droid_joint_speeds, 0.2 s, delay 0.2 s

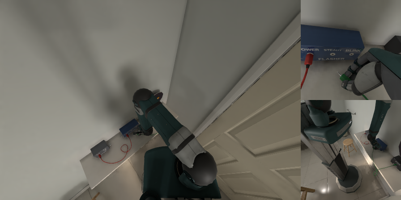R joints -38 76 114 -37 40, 360 279 44, -27 28 -92, 96 10 -26, 8, tips 15 34 124, 21 58 125, 4 56 125. Torso joints 936. Base. Camera 14 174 1029, 59 0 -81, 1 -100 0

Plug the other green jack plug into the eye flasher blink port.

[0.07, -0.05, -0.01, 0.31, 0.63, 1.00, 0.000, 0.000, 0.000, 0.000, 0.000, 0.000, 0.000, 0.000, 0.000, 0.000, 0.000, 0.000, 0.00]
